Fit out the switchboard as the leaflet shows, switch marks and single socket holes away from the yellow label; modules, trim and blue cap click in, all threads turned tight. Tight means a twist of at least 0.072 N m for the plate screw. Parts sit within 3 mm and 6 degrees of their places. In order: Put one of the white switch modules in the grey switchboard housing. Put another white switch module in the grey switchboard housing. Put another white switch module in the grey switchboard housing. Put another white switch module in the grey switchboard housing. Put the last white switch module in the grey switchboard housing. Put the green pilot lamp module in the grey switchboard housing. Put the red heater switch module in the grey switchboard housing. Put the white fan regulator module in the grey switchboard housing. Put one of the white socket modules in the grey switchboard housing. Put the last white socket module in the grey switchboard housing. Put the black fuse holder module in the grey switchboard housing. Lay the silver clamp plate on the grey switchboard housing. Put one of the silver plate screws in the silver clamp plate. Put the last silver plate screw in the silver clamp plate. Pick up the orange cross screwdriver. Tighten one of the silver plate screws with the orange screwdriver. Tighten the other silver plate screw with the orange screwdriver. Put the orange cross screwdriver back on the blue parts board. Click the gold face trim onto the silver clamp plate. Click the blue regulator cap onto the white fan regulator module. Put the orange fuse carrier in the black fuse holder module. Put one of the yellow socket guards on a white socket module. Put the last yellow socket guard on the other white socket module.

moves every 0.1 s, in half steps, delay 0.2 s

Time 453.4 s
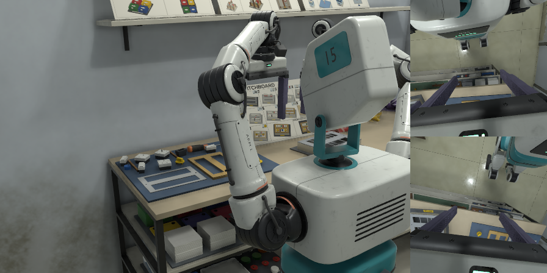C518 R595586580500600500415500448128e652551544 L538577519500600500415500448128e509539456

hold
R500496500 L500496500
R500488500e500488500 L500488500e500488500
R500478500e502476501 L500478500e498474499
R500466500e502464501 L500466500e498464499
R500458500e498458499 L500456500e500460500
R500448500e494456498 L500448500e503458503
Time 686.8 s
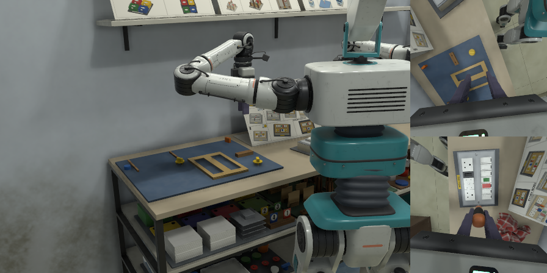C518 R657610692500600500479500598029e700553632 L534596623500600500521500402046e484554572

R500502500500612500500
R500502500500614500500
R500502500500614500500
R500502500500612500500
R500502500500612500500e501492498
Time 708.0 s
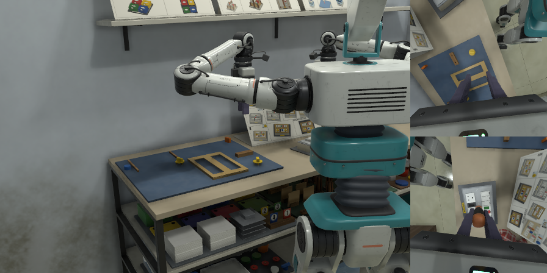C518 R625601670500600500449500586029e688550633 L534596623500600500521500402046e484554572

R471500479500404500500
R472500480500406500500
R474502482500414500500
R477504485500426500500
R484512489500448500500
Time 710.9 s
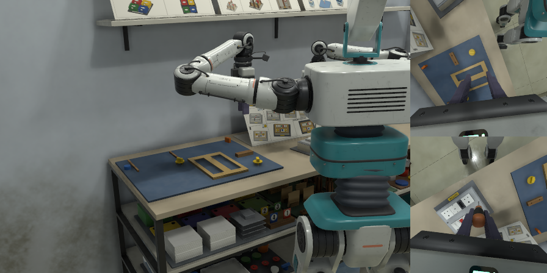C518 R615609662500600500402500522029e683555635 L534596623500600500521500402046e484554572

R500502500500610500500
R500502500499610502500
R500502500499610502500
R500502500500612500500
R498502499500612500500
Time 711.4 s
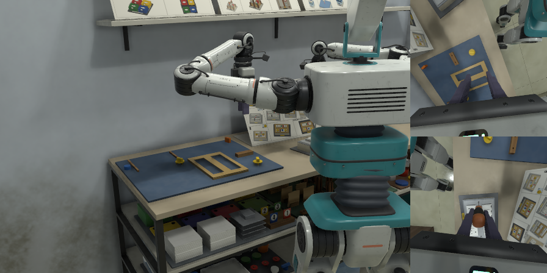C518 R615609662500600500480500598029e684552634 L534596623500600500521500402046e484554572

R500502500500610500500
R500502500500610500500
R500502500500610500500
R498502499500610500500
R498502499500610500500
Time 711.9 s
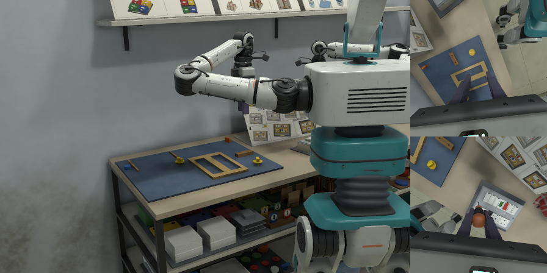C518 R615609662500600500575500566029e684551634 L534596623500600500521500402046e484554572

R498502499500610500500
R498502499500610500500
R498502499500612500500
R500502500500612500500
R499502502500610500500
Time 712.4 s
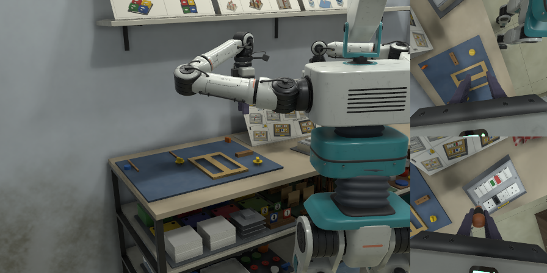C518 R615609662500600500595500468029e684548633 L534596623500600500521500402046e484554572

R499502502500610500500
R499502502500602500500
R500502500500564500500
hold
R500502500500504500500
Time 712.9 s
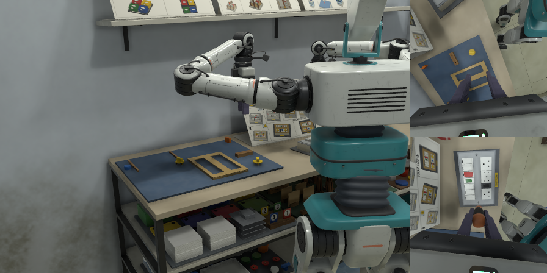C518 R614609662500600500534500406029e684546633 L534596623500600500521500402046e484554572

hold
hold
R500496500
R500488500500490500500
R500488500500450500500
R498494499500410500500
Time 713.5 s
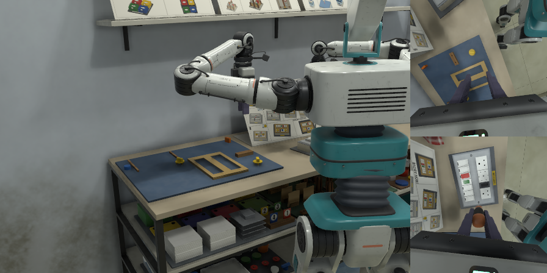C518 R614609662500600500533500406029e684545633 L534596623500600500521500402046e484554572

R500498500502392501500
R500498500502388501500
R501500498500386500500
R500500500500386500500
R502500501500388500500
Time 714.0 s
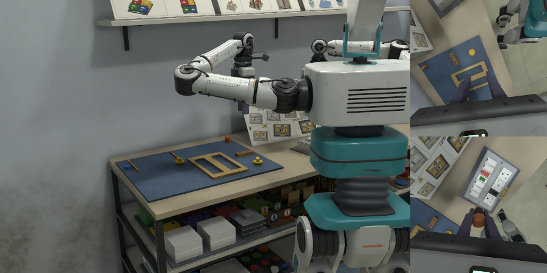C518 R614608662500600500594500465029e684548633 L534596623500600500521500402046e484554572

R502500501502388501500
R500500500502388501500
R500498500500386500500
R500500500500386500500
R500500500500388500500
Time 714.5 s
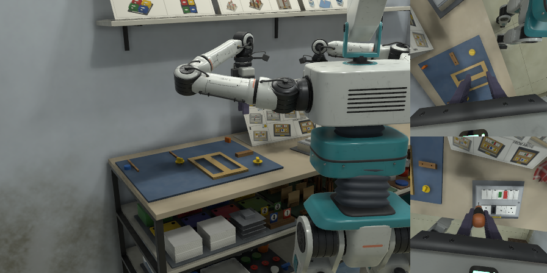C518 R615608662500600500576500565029e684551634 L534596623500600500521500402046e484554572

R500500500500388500500
R499498502500386500500
R499500502501386498500
R500500500501388498500
R500500500500388500500
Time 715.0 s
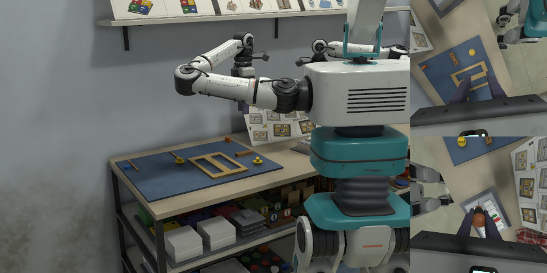C518 R615608662500600500479500598029e683553635 L534596623500600500521500402046e484554572

R500500500500386500500
R500500500500386500500
R498498499500388500500
R500498500500388500500
R500500500500386500500
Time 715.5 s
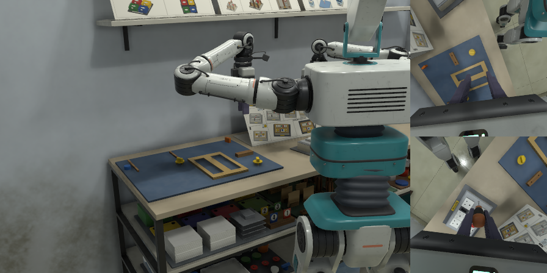C518 R615608662500600500404500529029e683555635 L534596623500600500521500402046e484554572

R500502500500386500500
R498504499500396500500
R498508499501434498500
R500512500502484499500
R502508501502544501500
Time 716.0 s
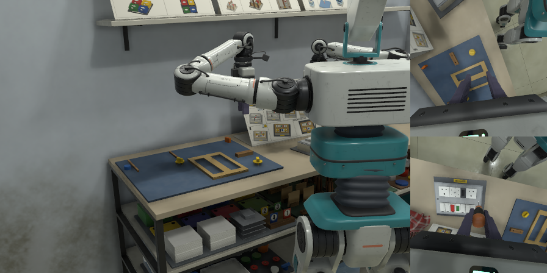C518 R614608662500600500424500435029e683556635 L534596623500600500521500402046e484554572

R501504502499590502500
R501504502499612502500
R500502500500616500500e502490499
R500502500500614500500
R500502500500614500500
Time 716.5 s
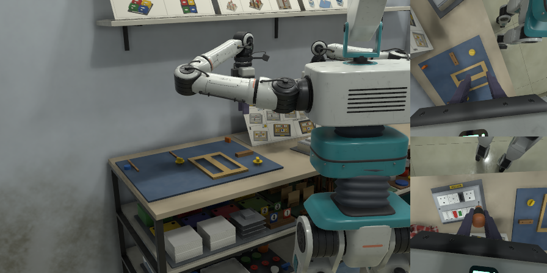C518 R615609662500600500400500492029e683555635 L534596623500600500521500402046e484554572

R500502500500614500500
R500502500500614500500
R500502500499612502500
R500502500499612502500
R500502500500614500500
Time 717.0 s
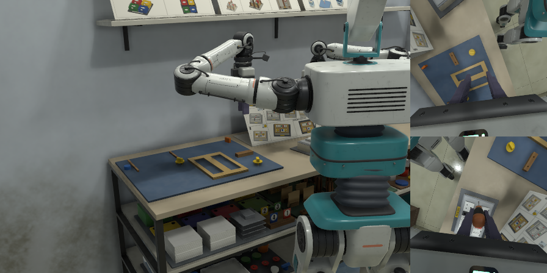C518 R615609662500600500446500584029e683554635 L534596623500600500521500402046e484554572

R500502500500614500500
R501502498502614501500
R501502498502614501500
R500502500500614500500
R499502502500614500500
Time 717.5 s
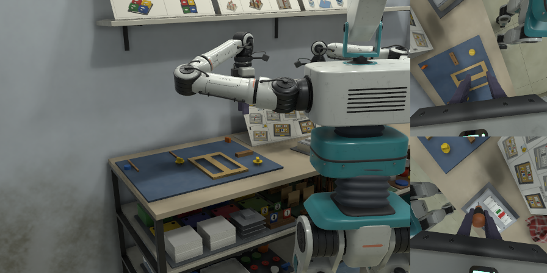C518 R615609662500600500548500588029e684552634 L534596623500600500521500402046e484554572

R499502502500614500500
R500502500500614500500
R500502500500612500500e503488497
R499502502500612500500
R498502501500614500500
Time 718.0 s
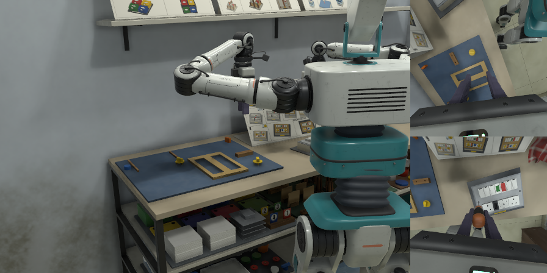C518 R615610662500600500600500500029e684550634 L534596623500600500521500402046e484554572

R498502501500614500500
R499502502500614500500
R499502502500606500500
R500502500500566500500
hold
